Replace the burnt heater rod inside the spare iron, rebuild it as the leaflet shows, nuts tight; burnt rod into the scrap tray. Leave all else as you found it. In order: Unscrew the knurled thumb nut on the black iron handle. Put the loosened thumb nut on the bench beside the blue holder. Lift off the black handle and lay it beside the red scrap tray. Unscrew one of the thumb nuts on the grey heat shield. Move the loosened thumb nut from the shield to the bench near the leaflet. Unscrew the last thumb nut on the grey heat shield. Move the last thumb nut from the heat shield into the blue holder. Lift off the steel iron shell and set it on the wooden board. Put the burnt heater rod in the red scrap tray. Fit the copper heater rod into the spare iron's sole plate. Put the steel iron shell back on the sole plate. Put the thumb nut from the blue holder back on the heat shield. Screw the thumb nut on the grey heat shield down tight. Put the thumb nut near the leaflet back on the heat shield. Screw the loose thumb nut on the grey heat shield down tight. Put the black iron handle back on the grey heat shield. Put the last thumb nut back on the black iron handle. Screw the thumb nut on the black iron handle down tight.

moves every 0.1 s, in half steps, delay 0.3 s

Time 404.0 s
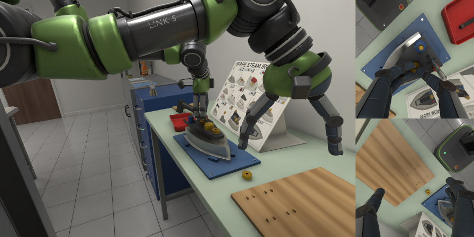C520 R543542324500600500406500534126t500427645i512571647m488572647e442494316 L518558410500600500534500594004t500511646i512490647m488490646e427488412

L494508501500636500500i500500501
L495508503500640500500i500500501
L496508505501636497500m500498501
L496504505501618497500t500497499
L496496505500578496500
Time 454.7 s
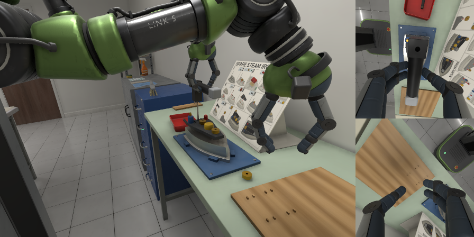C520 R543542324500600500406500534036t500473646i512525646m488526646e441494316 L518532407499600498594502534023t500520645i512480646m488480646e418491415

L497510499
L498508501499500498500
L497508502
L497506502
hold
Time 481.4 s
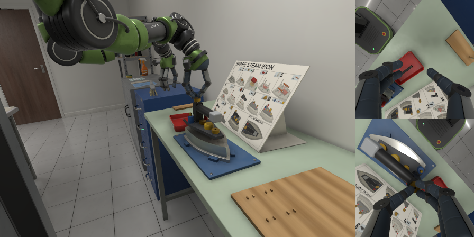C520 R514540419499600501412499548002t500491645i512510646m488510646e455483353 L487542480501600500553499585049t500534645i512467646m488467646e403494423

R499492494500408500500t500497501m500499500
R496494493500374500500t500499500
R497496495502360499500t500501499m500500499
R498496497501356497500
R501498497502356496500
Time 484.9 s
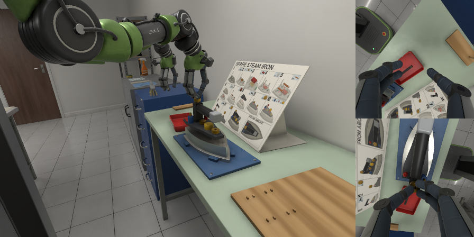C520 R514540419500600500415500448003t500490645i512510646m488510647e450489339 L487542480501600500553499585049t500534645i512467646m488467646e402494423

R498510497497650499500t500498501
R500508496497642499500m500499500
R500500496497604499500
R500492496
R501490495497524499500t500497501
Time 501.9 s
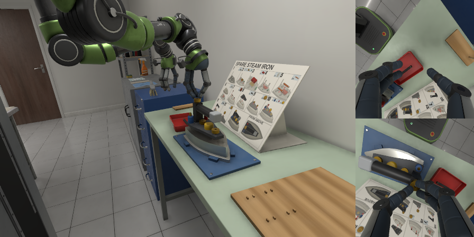C520 R514540419499600500420499560004t500488646i512510646m488509647e456482355 L488542480500600500553500585049t500534645i512467646m488467646e402494423

R502498496502356499500
R503502498503372498500
R502510499505416497500
R502514499503474498500
R498512497502542499500
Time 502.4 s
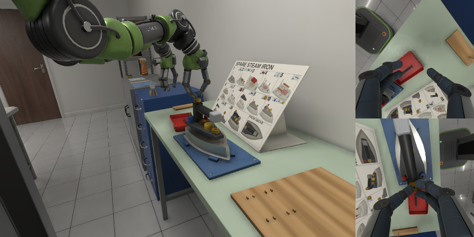C520 R514539419499600498407498463003t500489646i512510646m488509647e450489342 L488542480500600500553500585049t500534645i512467646m488467646e402494423

R495510496501594502500
R496510498501628502500t500499500
R498510497500642500500
R499510498497648499500
R499508498497650499500t500499501
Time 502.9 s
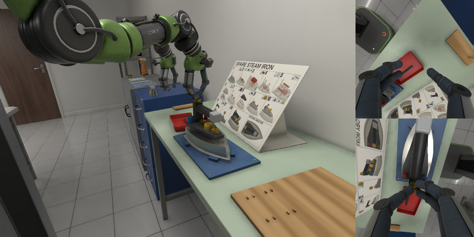C520 R514540419500600500413500451003t500490645i512510646m488509647e450489340 L487542480501600500553499585049t500534645i512467646m488467646e402494423

R501508497497650499500
R501506497497636499500
R501498495497594499500
R501490495497536499500
R500490496499464498500
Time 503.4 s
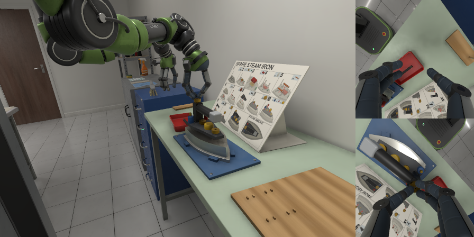C520 R514541419499600501412499548003t500490645i512510646m488510646e455483353 L487542480501600500553499585049t500534645i512467646m488467646e403494423

R500492496500408500500t500498501
R497494495500374500500t500499500
R497496495499360498500t500501500
R498496497501356497500t500501500
R501498497502354499500
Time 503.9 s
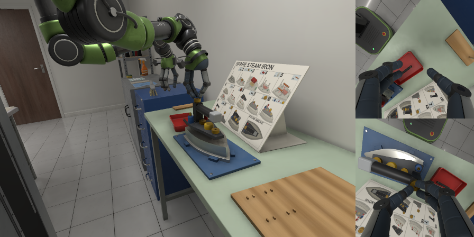C520 R514540420499600500421499561004t500489646i512510646m488509647e456482355 L488542480500600500553500585049t500534645i512467646m488467646e402494423

R502498496503354498500
R502500496503368498500
R503508498505410497500
R502514499503468498500
R499514498502536499500
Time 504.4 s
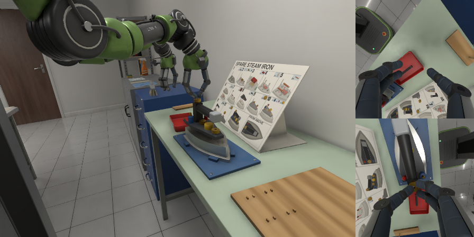C520 R514540419498600498406498465003t500489646i512510646m488509647e450489342 L488542480500600500553500585049t500534645i512467646m488467646e402494423

R496510498500590500500t500499500
R496510498500626500500
R496510498500642500500
R498510497500648500500m500501500
R499508498498648501500
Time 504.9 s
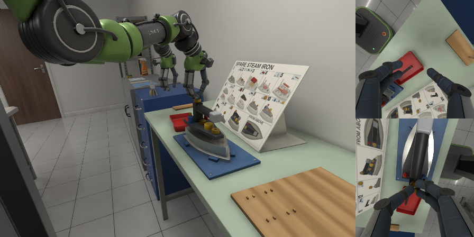C520 R514540419500600500410500457002t500490645i512510646m488509647e450489341 L487542480501600500553499585049t500534645i512467646m488467646e402494423

R501508497497650499500t500498501
R501506497497638499500
R500498496496598498500
R501490495497554499500t500497502
R501490495
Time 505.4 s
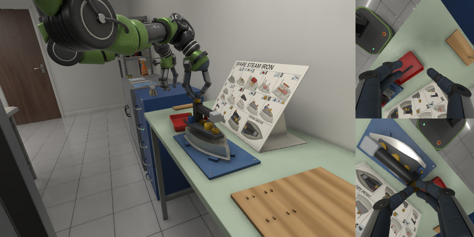C520 R514541419499600501411498546002t500491644i512510646m488510646e455484353 L488542480501600500553499585049t500534645i512467646m488467646e403494423

hold
R498494497t500501500
hold
Rt500501499
R499498498
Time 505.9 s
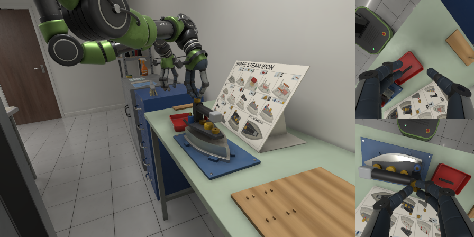C520 R514540419500600500438500579005t500488646i512510646m488510646e459480359 L488542480500600500553500585049t500534645i512467646m488467646e402494423

R501498497500472500500
R501500497500426500500
R498500497500386500500
R497498495502364499500
R497498495502356499500
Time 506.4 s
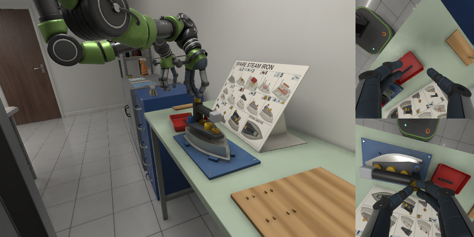C520 R514539419500600500436500577004t500489645i512510646m488510646e459480359 L488542480500600500553500585049t500534645i512467646m488467646e402494423

R500498496502354499500
R501498497503354498500
R501498497503356498500
R502502499505384497500
R502510499505430497500
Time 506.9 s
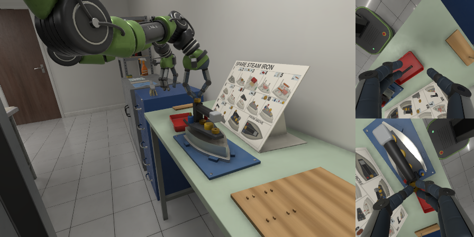C520 R514540419498600499400498497004t500489645i512510646m488510646e451487346 L487542480501600500553499585049t500534645i512467646m488467646e402494423

R499514498503496498500
R498512497502560499500
R496510498500608500500
R499508498498634501500
R499508498498644501500
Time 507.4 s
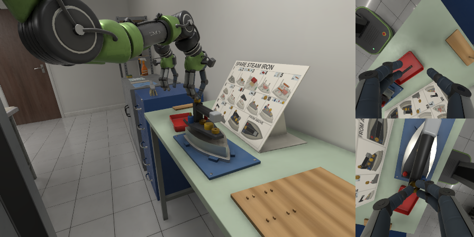C520 R514541419500600500425500434003t500490645i512510646m488510646e449490338 L488542480500600500553499585049t500534645i512467646m488467646e402494423

R499508498500648500500
R499508498499650498500t500499501m500499500
R501508497499650498500t500499502
R501502497496624498500m500499501
R501494497497580499500t500498502
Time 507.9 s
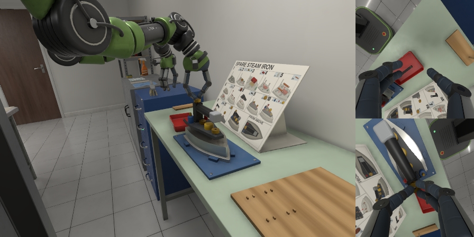C520 R514541419499600501403499524003t500490644i512510646m488510646e454485351 L488542480501600500553499585049t500534645i512467646m488467646e403494423

R501490497497514499500t500497502m500498501
R500492496498446501500i500499500m500499500
R499492494500394500500t500498500
R497494495500366500500t500500499m500500499
R497496495501358497500t500501499
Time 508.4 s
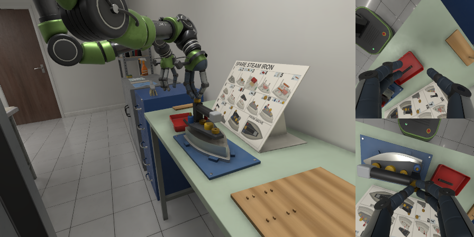C520 R514540419500600500435500576003t500490646i512510646m488510647e458480358 L488542480500600500553500585049t500534645i512467646m488467646e403494423

R500498496501356497500m500501500
R501500497503354498500
R502498496503354498500
R502502499503380498500
R502510499503424498500
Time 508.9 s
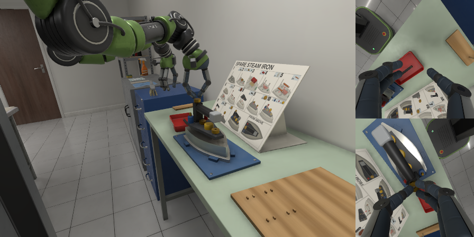C520 R514540419499600499401499489003t500489646i512510646m488509647e451488343 L487542480501600500553499585049t500534645i512467646m488467646e402494423

R501514497503490498500
R498512497502554499500
R498510497500604500500
R498510497498632501500
R498510497500644500500
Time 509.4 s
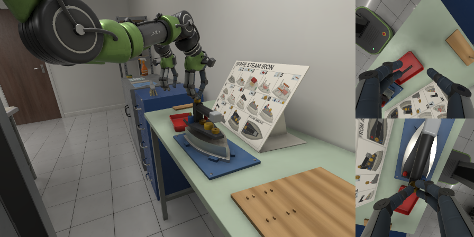C520 R514541419500600500423500436002t500490645i512510646m488509647e449490339 L488542480500600500553499585049t500534645i512467646m488467646e402494423

R499508498500648500500t500499501
R501508497499648498500
R501508497497650499500t500498501
R500504496497628499500
R500496496497584499500t500497501
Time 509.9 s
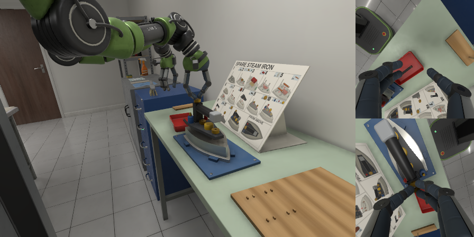C520 R514541419499600501401499512002t500490645i512509646m488509647e452487347 L487542480501600500553499585049t500534645i512467646m488467646e403494423

R501490495497522499500
R501490495497452499500
R500492496500400500500
R497494495500370500500t500501500
R497496495502358499500t500501500
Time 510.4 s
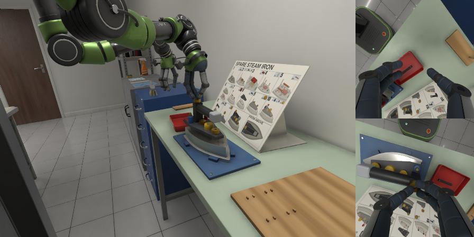C520 R514540419500600501435499576003t500489645i512509646m488510647e458480358 L488542480500600500553500585049t500534645i512467646m488467646e403494423

R498498497501354497500
R501498497502354496500
R501498497503356498500
R503502498503376498500
R503510498503420498500
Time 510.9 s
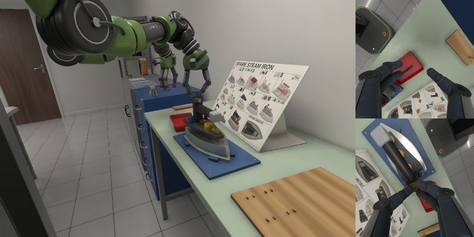C520 R514540419498600499400498501004t500489646i512509646m488510647e452487346 L487542480501600500553499585049t500534645i512467646m488467646e402494423

R501514497503482498500
R498512497502548499500
R496510498500600500500
R496510498498630501500
R499510498500642500500
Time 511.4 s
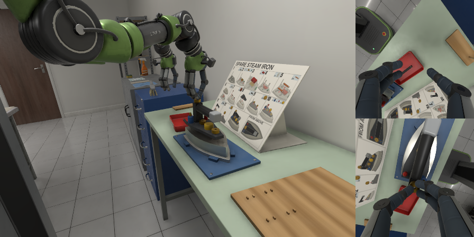C520 R514541419500600500425500434003t500490645i512509646m488510647e450490338 L488542480500600500553499585049t500534645i512467646m488467646e402494423

R499510498500648500500
R499508498499648498500
R501508497497650499500
R501504497497632499500t500498501
R502496496497590499500
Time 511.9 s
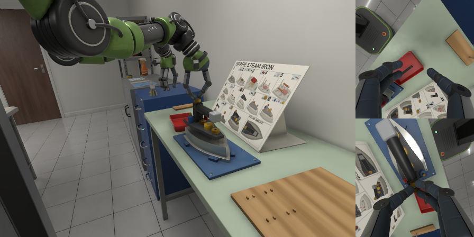C520 R514541419499600501402499520003t500490645i512509646m488510647e453485350 L487542480501600500553499585049t500534645i512467646m488467646e403494423

R501490495
hold
hold
R497494495t500501500
Rt500501500
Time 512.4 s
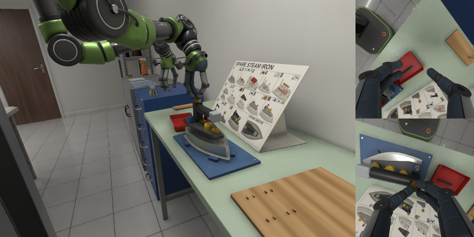C520 R514540419500600501438499578004t500489646i512509646m488510647e459480358 L488542480500600500553500585049t500534645i512467646m488467646e402494423

hold
R500498500500498500500
R500500500500464500500
R499500498500418500500
R497500495500380500500
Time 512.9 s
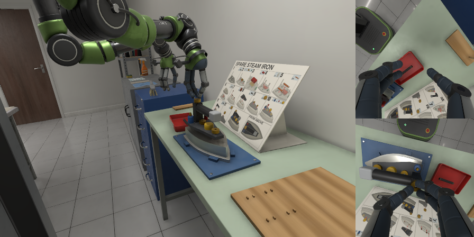C520 R514540419500600500439500579003t500489646i512509646m488510647e459480359 L487542480501600500553499585049t500534645i512467646m488467646e402494423

R497498495500362500500
R497496495501356497500
R500498496501354497500
R501498497503354498500
R503498498503358498500
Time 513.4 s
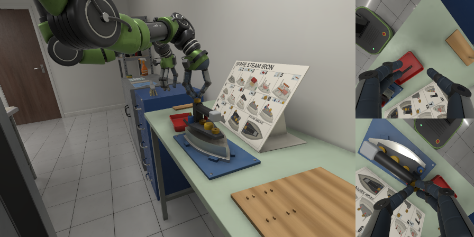C520 R514540419498600500406498534003t500489646i512509646m488510647e454485351 L488542480500600500553500585049t500534645i512467646m488467646e402494423

R503504498505392497500
R502512499505440497500
R499514498502510499500
R497510499501572502500
R496510498501616502500t500499500
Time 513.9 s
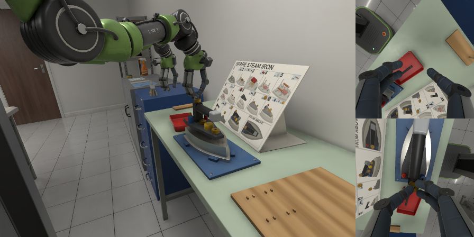C520 R514540419499600499420499440003t500490646i512509646m488510647e450490339 L488542480500600500553500585049t500534645i512467646m488467646e402494423

R496510498500636500500
R499510498499646498500
R501508497497648499500t500498501
R501508497497650499500
R501508497497648499500
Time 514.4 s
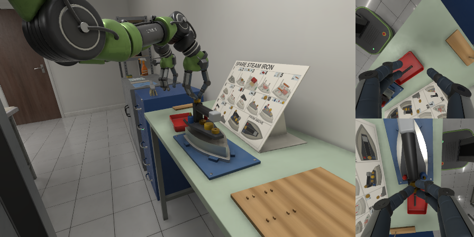C520 R514541419499600500403499477002t500490645i512509646m488509646e450488342 L487542480501600500553499585049t500534645i512467646m488467646e402494423

R502500496496616498500
R501492495t500497502
R501490495497498499500
R501490495500434500500
R497494495500388500500t500500499
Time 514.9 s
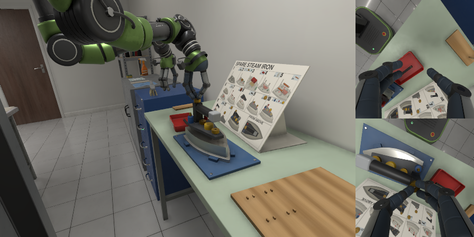C520 R514541419499600501432499574003t500490645i512510647m488510647e458480358 L488542480500600500553499585049t500534645i512467646m488467646e403494423

R497496495502366499500t500501499
R497496495502358499500
R500498496502354499500t500501500
R501498497502354496500
R502498499503356498500
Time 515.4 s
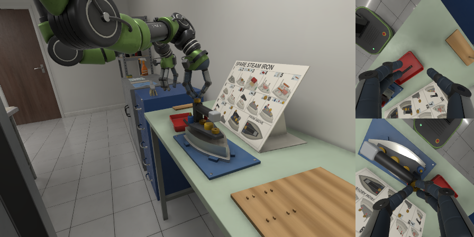C520 R514540419498600500407499536004t500488646i512510647m488510647e454485351 L488542480500600500553499585049t500534645i512467646m488467646e402494423

R502504499505388497500
R502512499
R501514497503504498500
R499510498500566500500
R498510497498612501500
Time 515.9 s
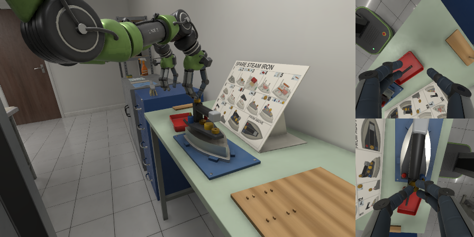C520 R514540419499600499419499441003t500489646i512510647m488510647e450490339 L488542480500600500553500585049t500534645i512467646m488467646e402494423

R499510498498634501500
R501510497499644498500t500499501
R500508496499648498500t500498501
R500508496497650499500
R501508497497650499500t500497501
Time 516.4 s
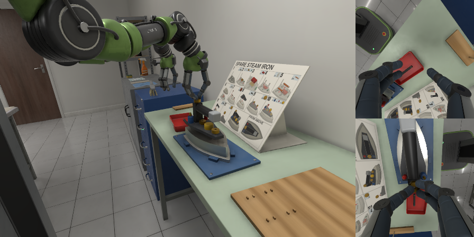C520 R514541419499600500403499475002t500491645i512510647m488509647e450488343 L487542480501600500553499585049t500534645i512467646m488467646e402494423

R502502496496622498500
R501494495496576498500t500496501
R500490493497506499500t500496502
R499490494498440501500
R497492495500390500500t500500501
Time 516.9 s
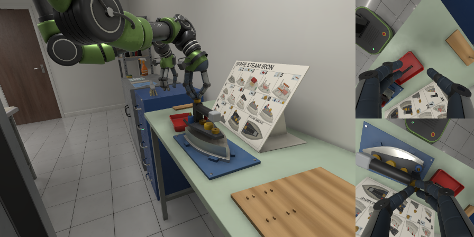C520 R514541420499600501427499569002t500491645i512509646m488510646e457481357 L488542480500600500553499585049t500534645i512467646m488467646e403494423

R497496495500366500500t500502499
R497496495501358497500
R500498496501356497500
R502504496502384496500
R503512498502428496500
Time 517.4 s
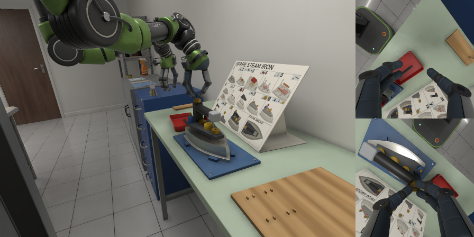C520 R514540419498600500407498538005t500488646i512509646m488510647e454484351 L488542480500600500553499585049t500534645i512467646m488467646e402494423

R501514497502498499500
R499510498502564499500
R498510497500612500500
R499510498500638500500
R499508498498646501500
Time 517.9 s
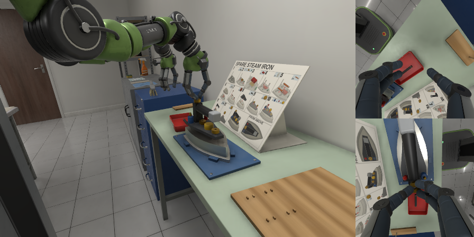C520 R514541419500600500405500470003t500489645i512509646m488510647e450489342 L488542480500600500553499585049t500534645i512467646m488467646e402494423

R501508497497648499500t500499501
R501502497496620498500
R500494496496576498500t500498502
R499490494497536499500i500501501
hold
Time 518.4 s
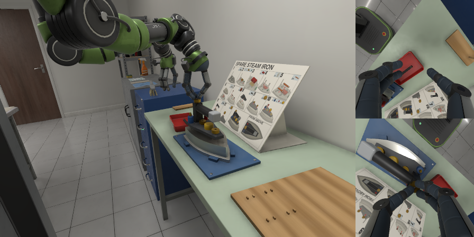C520 R514541419499600501416498555002t500490644i512509646m488509646e456483354 L487542480501600500553499585049t500534645i512467646m488467646e403494423

hold
Rt500500499
hold
hold
hold
